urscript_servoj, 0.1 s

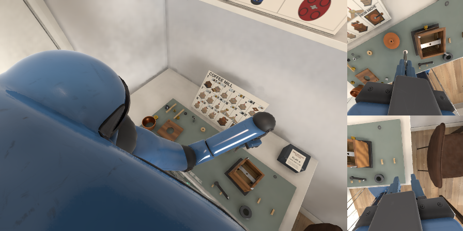R joints 40 -5 124 11 -108 -41, 366 -403 224, 25 2 -97, 9 -100 0, 32. L joints -28 23 93 0 -114 -8, 509 -14 248, 4 -2 -100, -59 -80 -1, 8. Torso joints 779. Base. Camera 82 47 932, 40 37 -84, 67 -74 0
servoj([0.6966, -0.0916, 2.1680, 0.1873, -1.8855, -0.7078]) # right
rq_move(169) # right
servoj([-0.4953, 0.3992, 1.6316, -0.0076, -1.9850, -0.1449]) # left
rq_move(234) # left
set_torso([0.779])
set_base([0.000, 0.000, 0.0000])

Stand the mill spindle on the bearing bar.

servoj([0.6966, -0.0909, 2.1668, 0.1879, -1.8853, -0.7077]) # right
servoj([-0.6106, 0.4539, 1.5814, -0.0001, -1.9843, -0.0524]) # left
rq_move(254) # left
set_base([0.000, 0.000, -0.0001])
